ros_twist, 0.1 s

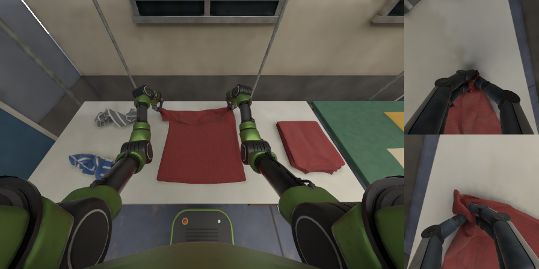R 810 -200 849, 18 -8 -98, -87 -48 -12, 0, tips 0 -12 143, 12 2 146, -12 3 145. L 803 303 843, 18 7 -98, 87 -47 12, 0, tips 0 11 144, 12 0 147, -12 -3 146. Base. Head 0 55. Camera 108 0 1523, 57 0 -82, 0 -100 0

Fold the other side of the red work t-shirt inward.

right_twist: {linear: {x: 0.015, y: 0.008, z: -0.045}, angular: {x: 0.03, y: 0.19, z: -0.08}}
right_gripper: {position: 0.000}
right_thumb: {thumb_x: 0.000, thumb_y: 0.000, thumb_z: 0.000}
right_index: {index_x: 0.000, index_y: 0.000, index_z: 0.000}
right_middle: {middle_x: 0.000, middle_y: 0.000, middle_z: 0.000}
left_twist: {linear: {x: 0.001, y: 0.033, z: -0.055}, angular: {x: 0.01, y: 0.19, z: 0.13}}
left_gripper: {position: 0.000}
left_thumb: {thumb_x: 0.000, thumb_y: 0.000, thumb_z: 0.000}
left_index: {index_x: 0.000, index_y: 0.000, index_z: 0.000}
left_middle: {middle_x: 0.000, middle_y: 0.000, middle_z: 0.000}
cmd_vel: {linear: {x: 0.000, y: 0.000}, angular: {z: 0.00}}
head: {pan: 0.00, tilt: 0.00}
